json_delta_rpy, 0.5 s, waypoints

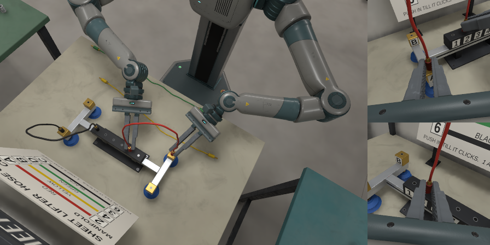R 807 48 127, 77 42 -48, 48 -88 0, 12. L 735 191 121, 83 -27 -48, -32 -95 -1, 12. Base. Camera 962 258 949, -38 -11 -92, -51 85 11

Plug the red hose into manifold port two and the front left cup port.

{"right": {"position": {"x": 0.1, "y": 0.0, "z": -1.2}, "rotation": {"roll": -0.1, "pitch": 0.1, "yaw": 0.0}, "grip": 0.21}, "left": {"position": {"x": -0.7, "y": -0.1, "z": -0.5}, "rotation": {"roll": -0.1, "pitch": 0.1, "yaw": 0.0}, "grip": 0.18}}
